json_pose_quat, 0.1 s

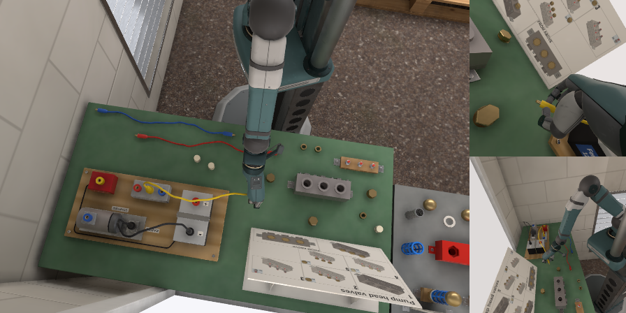R 224 480 46, 13 -2 -99, 17 98 0, 1, tips 17 35 106, 19 56 107, 7 45 63. Base. Camera 342 675 1174, -8 -28 -96, -97 26 1
{"arm": {"position": [0.224, 0.480, 0.046], "rotation": [0.065, 0.087, 0.994, -0.006], "gripper": 0.001, "thumb": [0.017, 0.035, 0.106], "index": [0.019, 0.056, 0.107], "middle": [0.007, 0.045, 0.063]}, "base": [0.000, 0.000, 0.000]}

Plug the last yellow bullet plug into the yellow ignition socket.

{"arm": {"position": [0.254, 0.459, 0.063], "rotation": [0.080, 0.105, 0.991, 0.002], "gripper": 0.000, "thumb": [0.021, 0.053, 0.094], "index": [0.023, 0.036, 0.093]}}
